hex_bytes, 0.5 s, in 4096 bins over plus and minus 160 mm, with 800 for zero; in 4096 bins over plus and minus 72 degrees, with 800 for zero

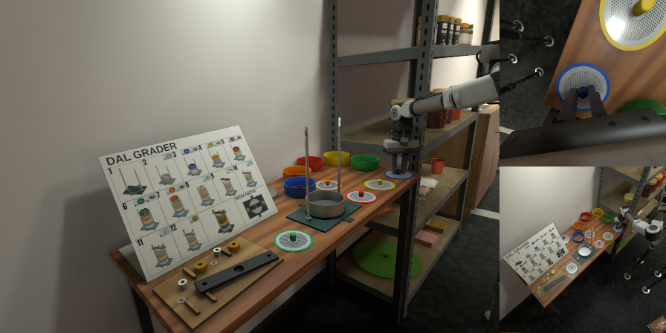R 542 389 1023, 0 100 -1, -99 0 14, 22. Base. Camera 407, -3 30 95, 100 9 0

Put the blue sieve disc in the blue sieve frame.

80480778E800800800FF5800800800
